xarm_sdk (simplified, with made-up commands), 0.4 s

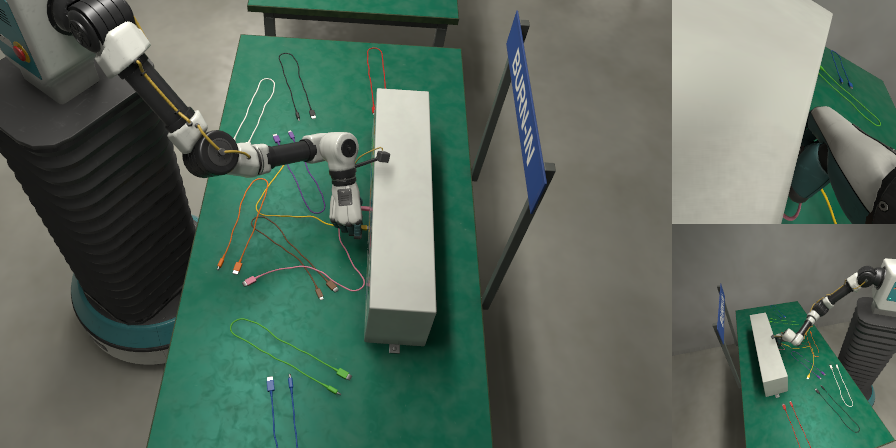R 234 -678 38, 11 -20 -97, -81 -58 3, 0, tips 19 35 106, 19 54 108, 6 46 63, -10 44 56, -22 42 50. Base. Camera -530 -1156 1344, 47 34 -82, 62 -79 3
arm.set_servo_cartesian([233.8, -678.2, 37.6, 178.3, -13.3, -54.0])
arm.set_gripper_position(4)
arm.move_thumb(19.1, 34.6, 105.9)
arm.move_index(18.8, 54.5, 107.7)
arm.move_middle(6.4, 45.6, 62.7)
arm.move_ring(-10.3, 43.6, 55.6)
arm.move_little(-22.3, 42.4, 50.4)
base.move(0.0, 0.0, 0.0)

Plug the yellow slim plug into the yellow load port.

arm.set_servo_cartesian([234.9, -679.3, 35.9, 178.3, -13.3, -54.0])
arm.set_gripper_position(0)
arm.move_thumb(23.3, 56.4, 91.0)
arm.move_index(26.0, 29.4, 85.8)
arm.move_middle(6.4, 45.6, 62.8)
arm.move_ring(-10.4, 43.7, 55.5)
arm.move_little(-21.8, 42.4, 50.5)
